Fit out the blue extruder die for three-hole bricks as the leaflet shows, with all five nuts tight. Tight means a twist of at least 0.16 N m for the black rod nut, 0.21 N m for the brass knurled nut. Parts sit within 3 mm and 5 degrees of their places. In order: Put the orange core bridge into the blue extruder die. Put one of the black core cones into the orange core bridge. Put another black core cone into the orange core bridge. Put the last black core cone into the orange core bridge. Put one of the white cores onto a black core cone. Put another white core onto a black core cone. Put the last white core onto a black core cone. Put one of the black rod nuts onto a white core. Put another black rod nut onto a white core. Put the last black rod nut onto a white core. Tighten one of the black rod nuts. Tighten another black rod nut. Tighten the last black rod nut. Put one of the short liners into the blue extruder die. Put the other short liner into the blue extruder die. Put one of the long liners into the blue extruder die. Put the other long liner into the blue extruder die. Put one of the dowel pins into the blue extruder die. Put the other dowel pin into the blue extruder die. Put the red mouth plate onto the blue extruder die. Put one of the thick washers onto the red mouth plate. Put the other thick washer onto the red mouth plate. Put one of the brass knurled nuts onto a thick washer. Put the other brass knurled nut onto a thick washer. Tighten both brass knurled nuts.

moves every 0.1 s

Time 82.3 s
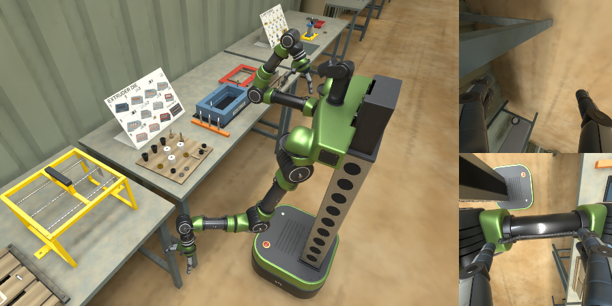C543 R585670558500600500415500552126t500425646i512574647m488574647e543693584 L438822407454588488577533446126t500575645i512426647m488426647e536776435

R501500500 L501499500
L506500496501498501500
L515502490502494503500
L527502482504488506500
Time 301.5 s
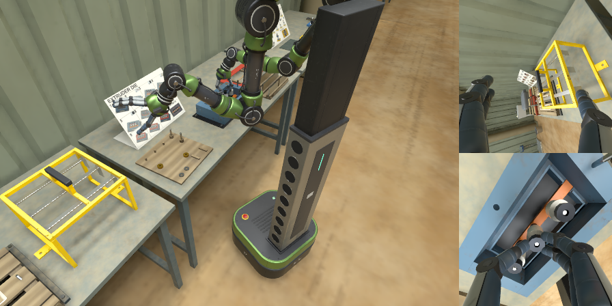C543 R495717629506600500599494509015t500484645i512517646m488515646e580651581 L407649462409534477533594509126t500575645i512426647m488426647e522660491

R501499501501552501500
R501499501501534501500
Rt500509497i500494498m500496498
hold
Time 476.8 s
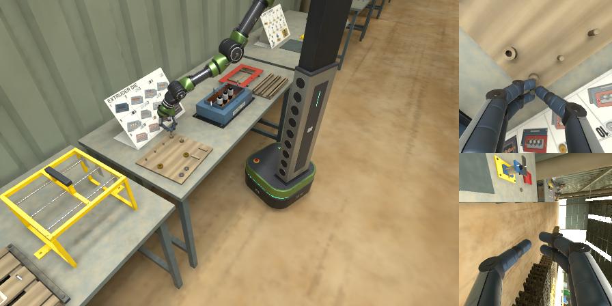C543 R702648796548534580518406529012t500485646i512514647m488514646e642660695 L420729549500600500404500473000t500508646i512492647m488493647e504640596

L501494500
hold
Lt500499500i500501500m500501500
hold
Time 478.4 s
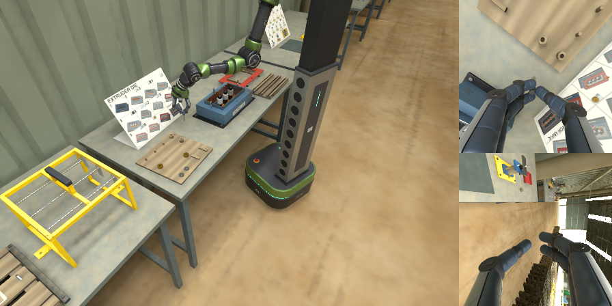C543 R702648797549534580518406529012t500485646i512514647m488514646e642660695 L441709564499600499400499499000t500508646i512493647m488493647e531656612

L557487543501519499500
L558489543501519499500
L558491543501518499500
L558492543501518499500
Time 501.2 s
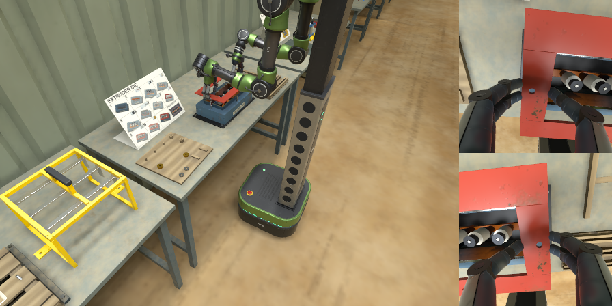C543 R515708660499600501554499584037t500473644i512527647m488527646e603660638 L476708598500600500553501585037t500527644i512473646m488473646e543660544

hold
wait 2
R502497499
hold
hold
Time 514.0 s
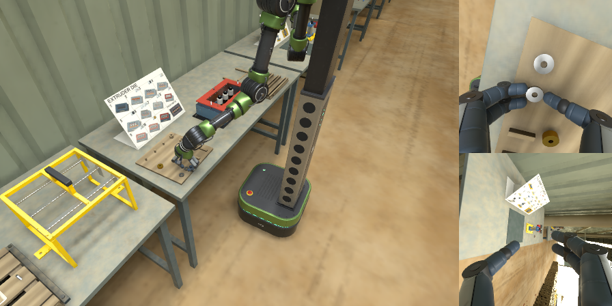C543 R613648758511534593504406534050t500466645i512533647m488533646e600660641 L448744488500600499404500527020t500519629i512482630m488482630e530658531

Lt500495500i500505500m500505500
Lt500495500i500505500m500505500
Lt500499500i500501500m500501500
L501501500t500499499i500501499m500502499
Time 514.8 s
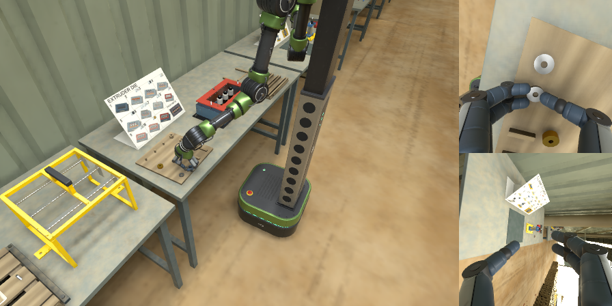C543 R613648758511534593504406534050t500466645i512533647m488533646e600660641 L448744488500600499404500527013t500515628i512485630m488485631e530658531

hold
hold
L501488500500502500500
L502475503500504500500
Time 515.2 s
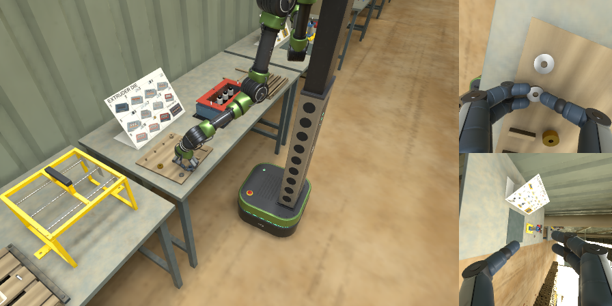C543 R613648758511534593504406534050t500466645i512533647m488533646e600660641 L448744488500600500404500527013t500515629i512485631m488485630e531658531

L506462515500508500500
L513457529500513500500
L518458544500517500500
L522463553501519500500
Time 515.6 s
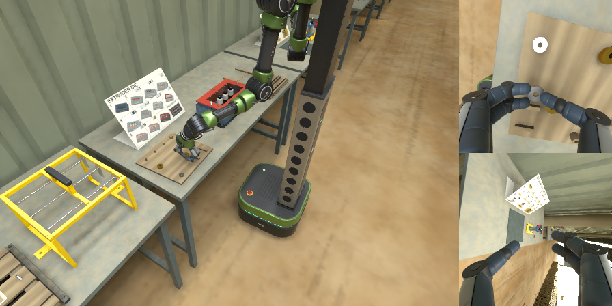C543 R613648758511534593504406534050t500466645i512533647m488533646e600660641 L451731496500600499408500539013t500515629i512485631m488485630e538660537

L524469559501519500500
L526474561501519500500
L526478562501519499500
L526480563501520499500
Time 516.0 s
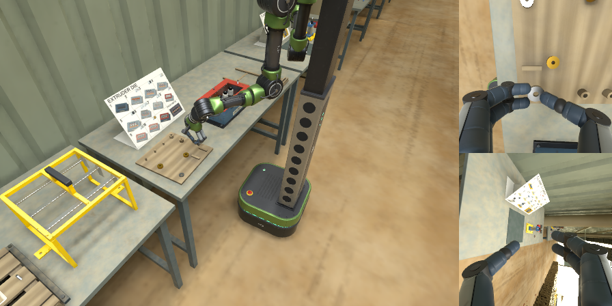C543 R613648758511534593504406534050t500466645i512533647m488533646e600660641 L460721516500600499419500558013t500515629i512485631m488485630e551660545

L526482564501520499500
L527484564501520500500
L527485564501519500500
L527487565501519500500
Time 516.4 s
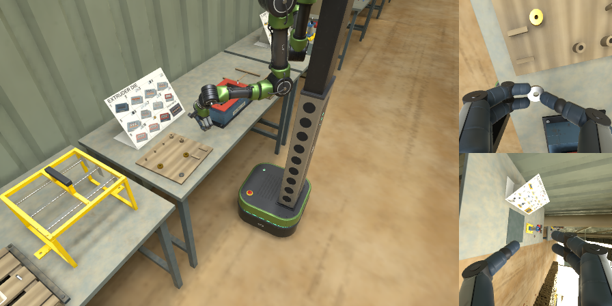C543 R613648758511534593504406534050t500466645i512533647m488533646e600660641 L468715537500600499434501575013t500515629i512485631m488485630e563659547

L526488565501519500500
L526489565501520500500
L526490565501520500500
L526490565502519500500
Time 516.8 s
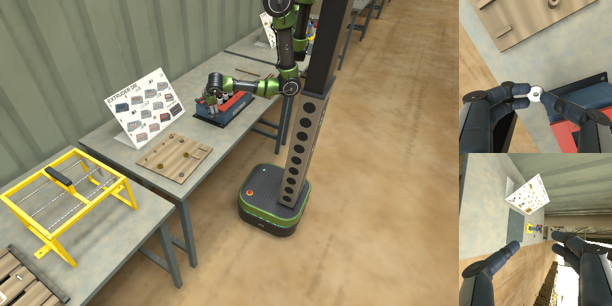C543 R613649758511534593504406534050t500466645i512533647m488533646e600660641 L476712556500600498450501587013t500515629i512485631m488485630e572657542

L527492565502519499500
L527493566501519499500
L527494566501520500500
L526495566502520500500
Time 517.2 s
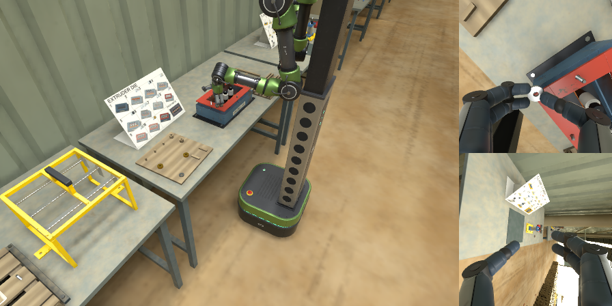C543 R613649758511534593504406534050t500466645i512533647m488533646e600660641 L485709578500600498471502596013t500515629i512485631m488485630e571656532

L526496566502520500500
L526497567502519499500
L527498567501519499500
L527499567501519499500
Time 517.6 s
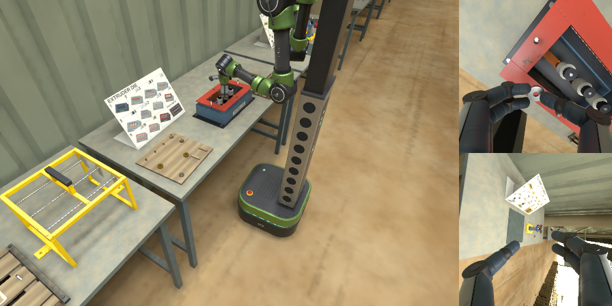C543 R613648758511534593504406534050t500466645i512533647m488533646e600660641 L496708603500600499496501600013t500515629i512485631m488485630e561658529

L527500567501519500500
L527500567501520500500t500496498m500502500
L527501567501520499500
L527501567501520499500
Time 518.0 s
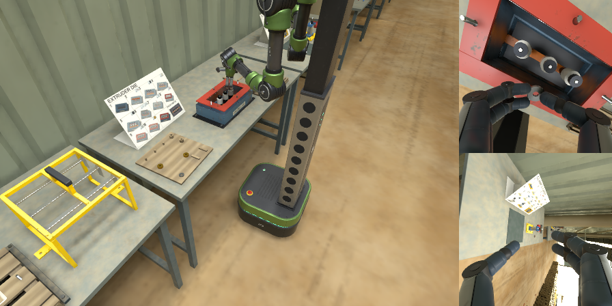C543 R613649758511534593504406534050t500466645i512533647m488533646e600660641 L505708625499600499519502598012t500515629i512485631m488485631e550660537

L527501567502519499500
L527501567502519499500
L525501563501518499500
L523501556501516499500
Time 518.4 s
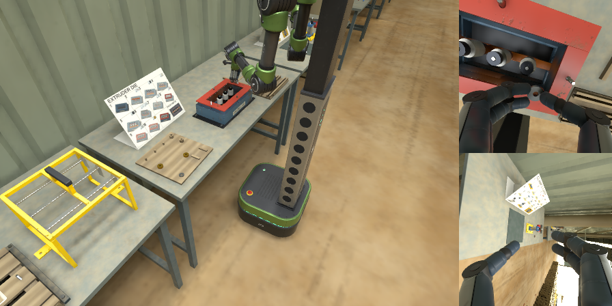C543 R613649758511534593504406534050t500466645i512533647m488533646e600660641 L514709647500600499540501592012t500514629i512485631m488485631e542660552

L518503543501513500500
L513506529501510500500
L507505516
hold
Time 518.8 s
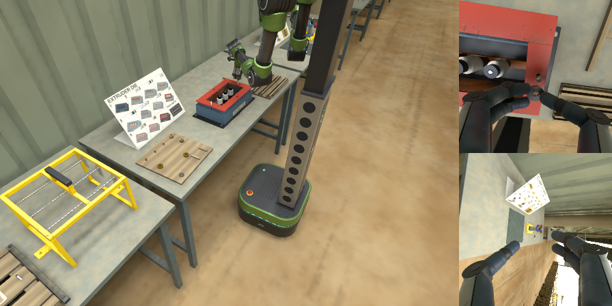C543 R613649758511534593504406534050t500466645i512533647m488533646e600660641 L519710659499600499551501586012t500514629i512485631m488485631e539658563

hold
hold
hold
hold
hold
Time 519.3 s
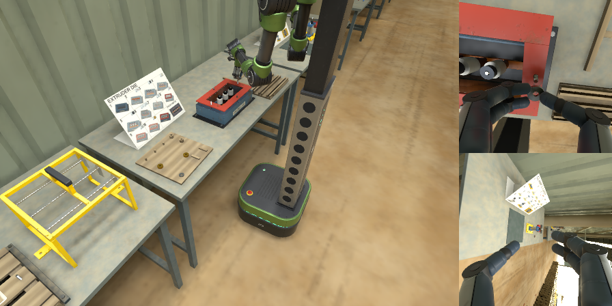C543 R613649758511534593504406534050t500466645i512533647m488533646e600660641 L519711660500600500552500586012t500514629i512485631m488485631e539658563

hold
L500499498
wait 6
L500500498501500499500
L498502499
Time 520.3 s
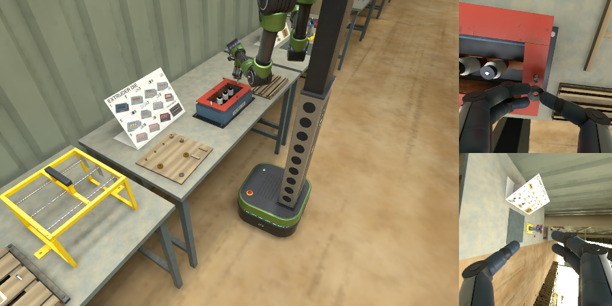C543 R613649758511534593504406534050t500466645i512533647m488533646e600660641 L519711660500600500552500586012t500514629i512485631m488485631e539658563

L497504500502500498500
L496504501502500498500
L496504501502500497500
L496504501502500497500
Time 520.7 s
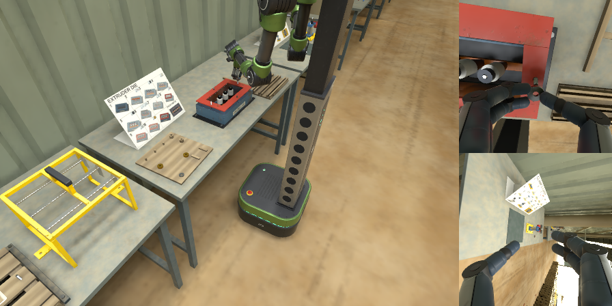C543 R613649758511534593504406534050t500466645i512533647m488533646e600660641 L518712660502600501552498586012t500514629i512485631m488485631e538658563

L496505500
L497505500501500498500
L499506500
L500506500
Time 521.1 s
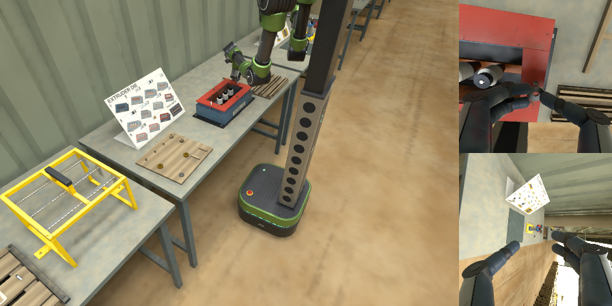C543 R613649758511534593504406534050t500466645i512533647m488533646e600660641 L517714661505600503551495586012t500514629i512485631m488485631e537657564

L500506499
L500506498
L500506498
L501506498
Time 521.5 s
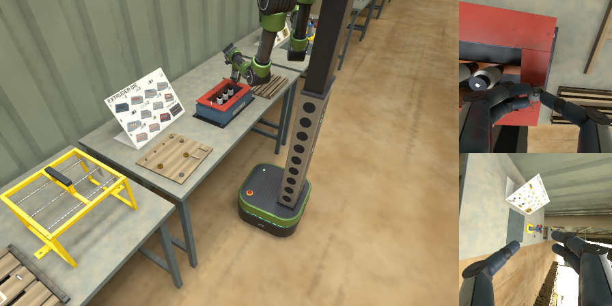C543 R613649758511534593504406534050t500466645i512533647m488533646e600660641 L516716661505600503551495586012t500514629i512485631m488485631e537657564

L501506499
L501506499
L500506498
L500506498
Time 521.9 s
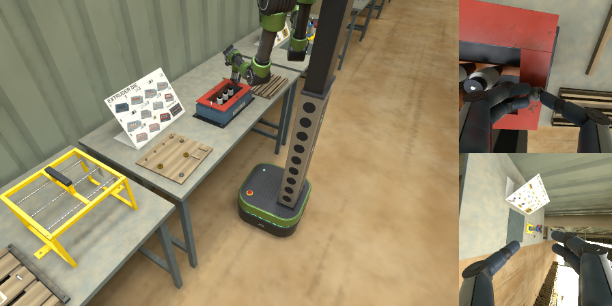C543 R613649758511534593504406534050t500466645i512533647m488533646e600660641 L517719661505600503551495586012t500514629i512485631m488485631e537657564

L500506498
L501506498
L501505498
hold
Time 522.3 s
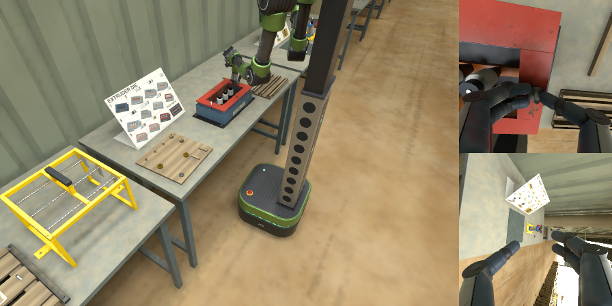C543 R613649758511534593504406534050t500466645i512533647m488533646e600660641 L516721661505600503551495586012t500515629i512485631m488485631e537657564

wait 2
Lt500497499i500502500m500502499
Lt500499500i500501500m500501500
Lt500501500i500499500m500499500
Lt500502500i500497500m500497500
Lt500504500i500496500m500496500
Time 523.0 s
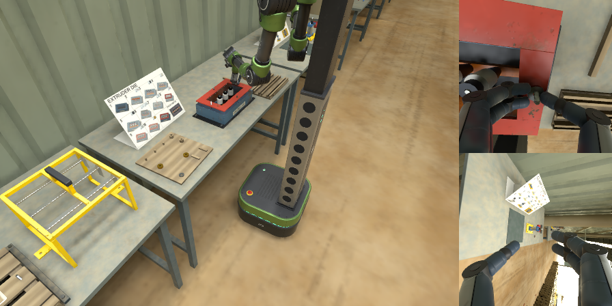C543 R613649758511534593504406534050t500466645i512533647m488533646e600660641 L517721661505600503551495586013t500515629i512485631m488485631e537657564

L500500499t500505500i500495500m500495500
Lt500511501i500492500m500492500
Li500493500
Lt500505500i500493500
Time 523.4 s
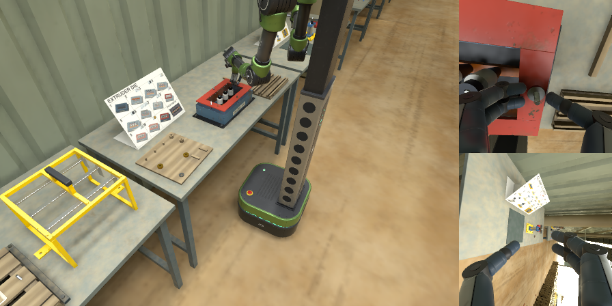C543 R613649758511534593504406534050t500466645i512533647m488533646e600660641 L517721661505600503551495586030t500525629i512477631m488477631e537657565

Li500495500
L501497499
L501488499
L500476497i500501500
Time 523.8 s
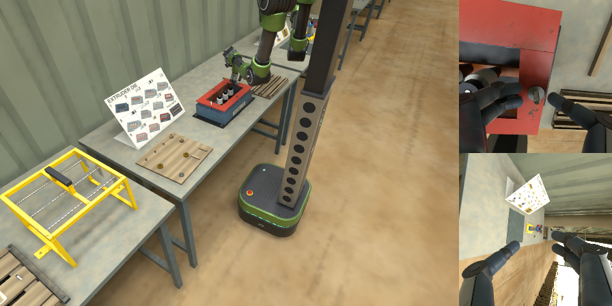C543 R613649758511534593504406534050t500466645i512533647m488533646e600660641 L517720661505600503551495586035t500526629i512473630m488475631e537657564

L496469487500497500500
R501499498 L491468474500493500500i500502500
L485477457500488500500
L480486444500485500500
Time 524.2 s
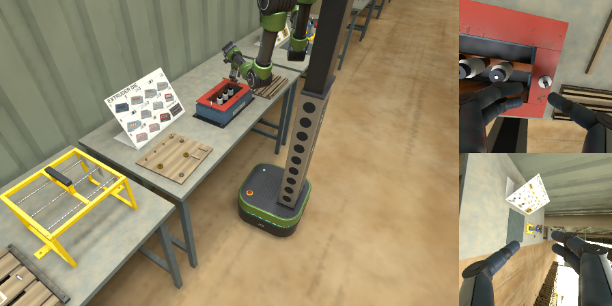C543 R613649758511534593504406534050t500466645i512533647m488533646e600660641 L514710654505600503546495589034t500526629i512475630m488475631e539659558

L477493436499483500500
L476496434499482500500
L476498434499481500500
L476498434499481500500
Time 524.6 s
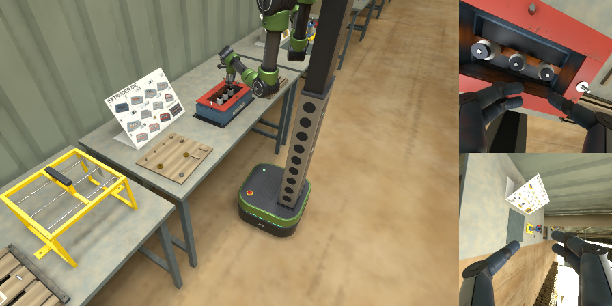C543 R613648758511534593504406534050t500466645i512533647m488533646e600660641 L505709633505600504527495596034t500526629i512475630m488475631e546660542

L476498434498481500500
L477498434498482501500
L477499434498482501500
L476500434499482501500
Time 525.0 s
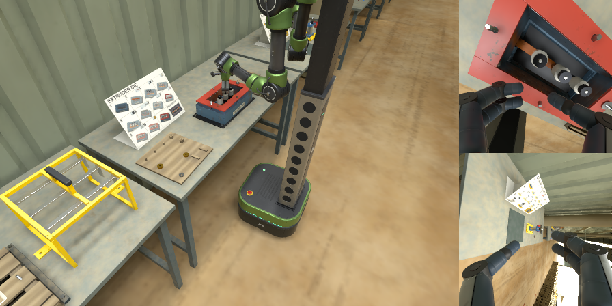C543 R613649758511534593504406534050t500466645i512533647m488533646e600660641 L497708611504600504505496600034t500526629i512475630m488475631e557659533

L476501434499482500500
L476502434498482500500
L476502434498482501500
L476503434498481501500
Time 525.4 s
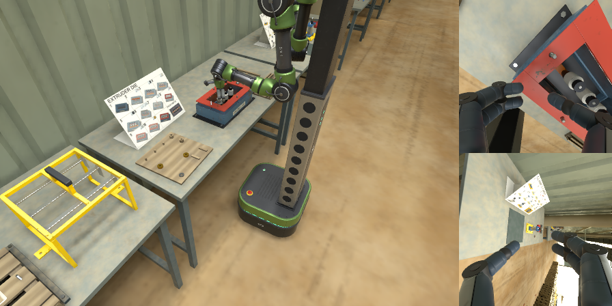C543 R614648758511534593504406534050t500466645i512533647m488533646e600660641 L488708590504600504484496599034t500526629i512475630m488475631e567657533

L476504434498481501500
L475505434498482501500
L475506434498482500500
L475507434498482500500
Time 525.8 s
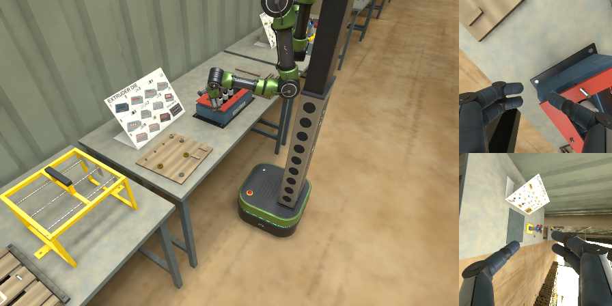C543 R614649758511534593504406534050t500466645i512533647m488533646e600660641 L480710568502600504463497593034t500526629i512475630m488475631e571657540

L475507434498482500500
L475508434498482500500
L475509434498482501500
L475510434498481501500
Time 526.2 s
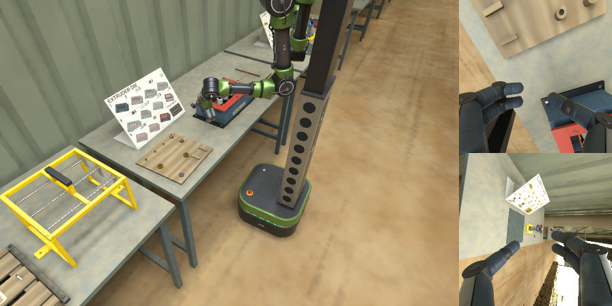C543 R613649758511534593504406534050t500466645i512533647m488533646e600660641 L471712546502600504444498583034t500526629i512475630m488475631e564658546

L476510434498481500500
L475511434498481500500
L475511434498482500500
L475512434498482500500
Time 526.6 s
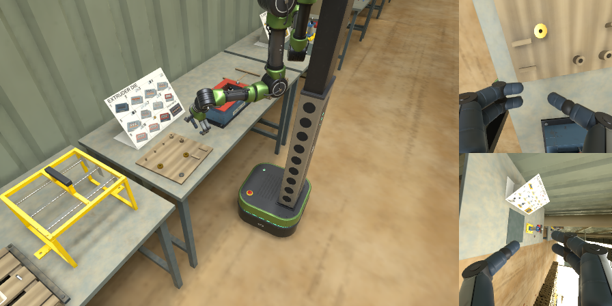C543 R613649758511534593504406534050t500466645i512533647m488533646e600660641 L463716525501600503428499569034t500526629i512475630m488475631e553660546

L475513434498482500500
L476513434498482501500
L476514435498482501500
L477515435498482500500
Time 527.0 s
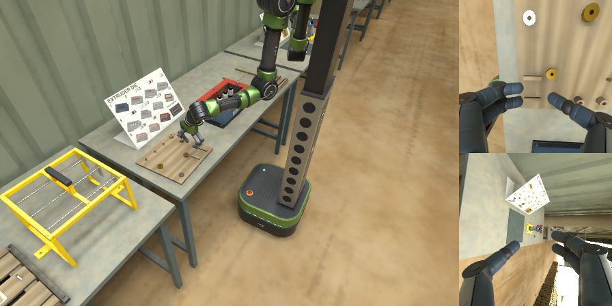C543 R613648758511534593504406534050t500466645i512533647m488533646e600660641 L454720503500600502415499552034t500526629i512475630m488475631e541660539

L477517436499481500500
L478520438499482500500
L481525448498483501500
L486530461498485501500
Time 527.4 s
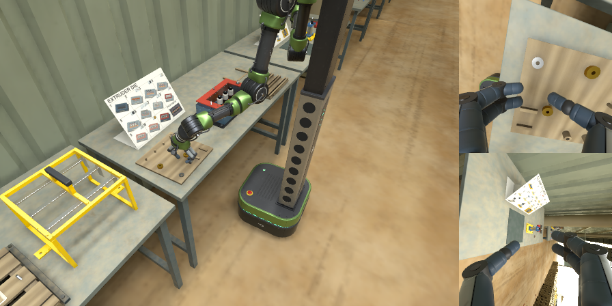C543 R613648758511534593504406534050t500466645i512533647m488533646e600660641 L446727483501600501406500533034t500526629i512475630m488475631e529658529

L492531477498488501500
L497528489499491500500
L499519497
hold
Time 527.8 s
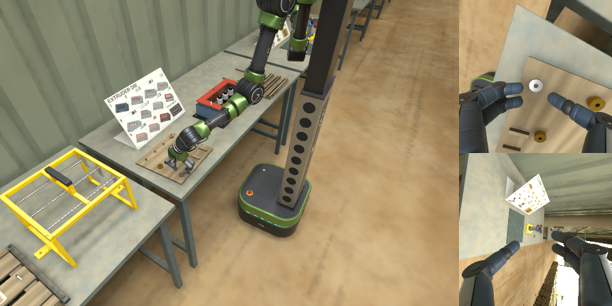C543 R613648758511534593504406534050t500466645i512533647m488533646e600660641 L444737477501600501402501522034t500526629i512475630m488475631e524656525

hold
L501500500
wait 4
L501499501
hold
hold
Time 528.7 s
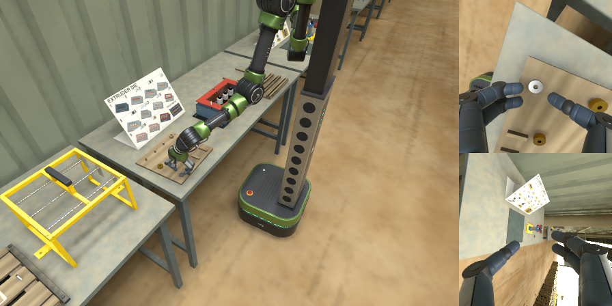C543 R613648758511534593504406534050t500466645i512533647m488533646e600660641 L443738477501600500402500522034t500526629i512475630m488475631e524656525

hold
L501507500500499501500
L501513500
L501516500
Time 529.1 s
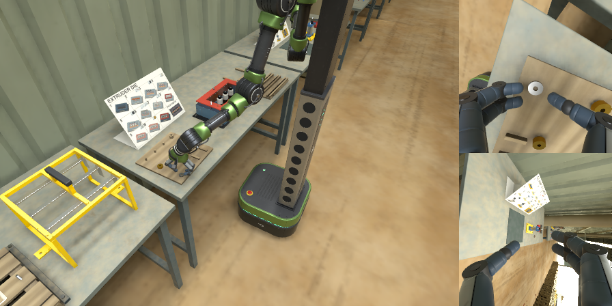C543 R613648758511534593504406534050t500466645i512533647m488533646e600660641 L443741477500600500402500521034t500526629i512475630m488475631e524656525

L500513500
L500510500
L500506500
hold
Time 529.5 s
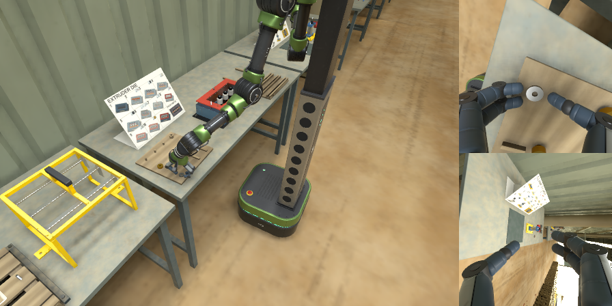C543 R613648758511534593504406534050t500466645i512533647m488533646e600660641 L443744477500600500402500521034t500526629i512475630m488475631e523655524

hold
L502500500
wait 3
Lt500496500i500504500m500505499
Li500505500m500506499
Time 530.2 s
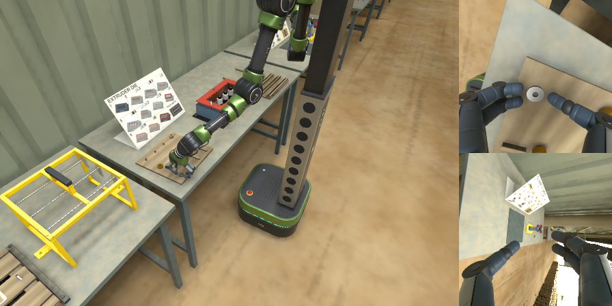C543 R613648758511534593504406534050t500466645i512533647m488533646e600660641 L443744477500600500402500521032t500525629i512476630m488476631e523655524

Lt500496500i500505500
Lt500496500i500505500m500505500
Lt500496500i500505500m500505500
Lt500496500i500505500m500505500
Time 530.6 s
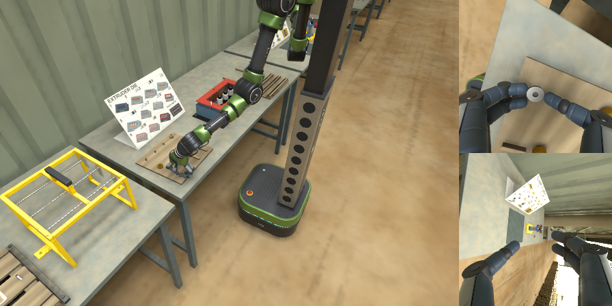C543 R613648758511534593504406534050t500466645i512533647m488533646e600660641 L443744477500600500402500521020t500520629i512482630m488483631e523655524

Lt500496500i500505500m500505500
Lt500496500i500505500m500505500
Lt500501500i500500501m500501500
L501500500t500499499i500501499m500501499
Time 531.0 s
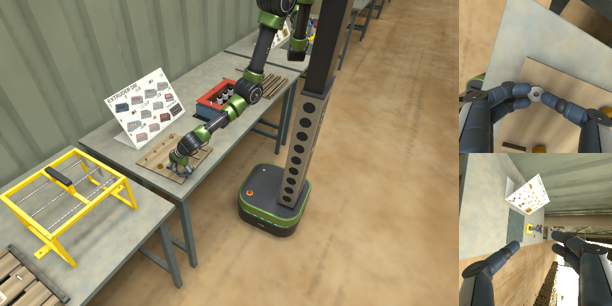C543 R613648758511534593504406534050t500466645i512533647m488533646e600660641 L443744477500600500402500521013t500516629i512486631m488486631e523655524

L501501500t500498498i500501498m500502498
Lt500496499i500503499m500503499
L501501500i500503499
hold
hold
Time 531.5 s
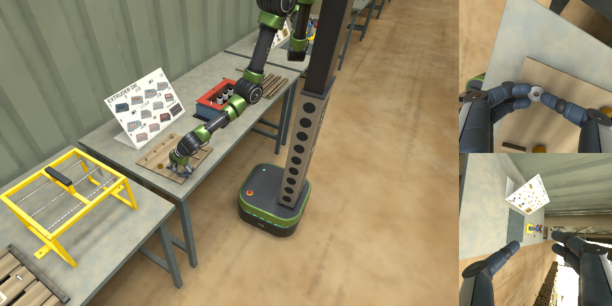C543 R613648758511534593504406534050t500466645i512533647m488533646e600660641 L443744477500600500402500521013t500515628i512485631m488486631e523655524

hold
L501488500500502500500
L502476503500504500500
L504460513500508500500
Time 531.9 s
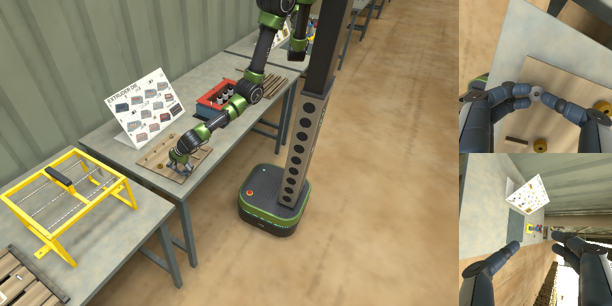C543 R613648758511534593504406534050t500466645i512533647m488533646e600660641 L444740478500600500403500523012t500516629i512486631m488487631e524656525

L508452526500513500500
L512451541500516500500
L515456551500518500500
L517463559500518500500
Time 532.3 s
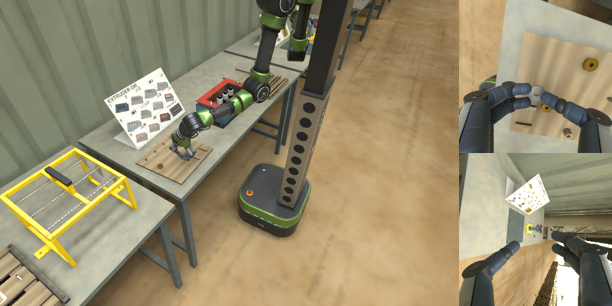C543 R613648758511534593504406534050t500466645i512533647m488533646e600660641 L447724491499600499409499541012t500516629i512486631m488487631e533659533

L518468562500519500500
L519473564501519499500
L519476565501519499500
L519479567501519499500
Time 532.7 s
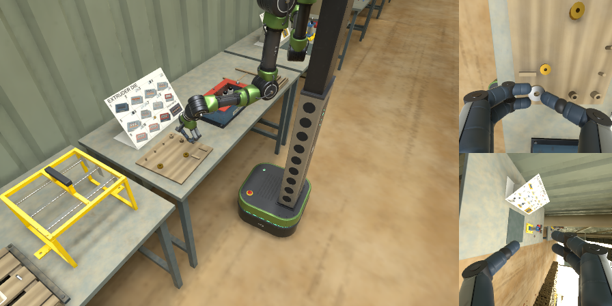C543 R613648758511534593504406534050t500466645i512533647m488533646e600660641 L454715513499600499419500559012t500516629i512486631m488487631e543660541

L519481568501519500500
L519484568501519500500
L520486568501519500500
L520488568501519500500
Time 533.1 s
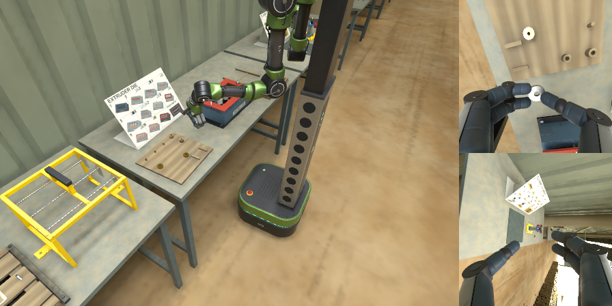C543 R613649758511534593504406534050t500466645i512533647m488533646e600660641 L460710535499600499434500575012t500516629i512486631m488487631e554660545

L520490569501519500500
L519493569501519499500
L519496569501519499500
L519498569502519499500
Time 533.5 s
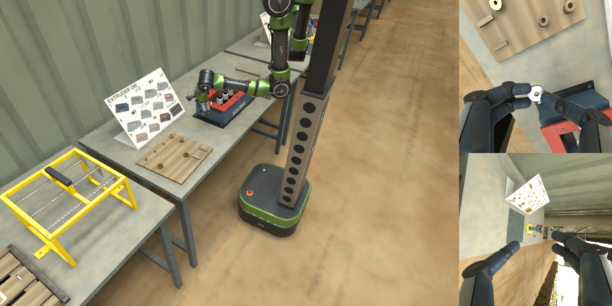C543 R613649758511534593504406534050t500466645i512533647m488533646e600660641 L467707558500600498452501588012t500516629i512486631m488487631e561659543

L520500570502519500500
L520501570502518500500
L520502569501518500500
L518503565501517500500
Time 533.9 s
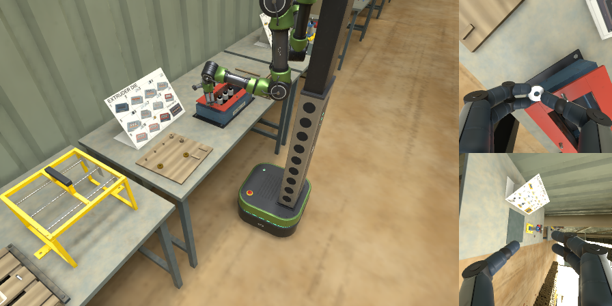C543 R613649758511534593504406534050t500466645i512533647m488533646e600660641 L474708581500600499472501596012t500516629i512486631m488487631e561659538

L516504559501516500500
L513506546501513500500
L510507533502510499500
L506506518
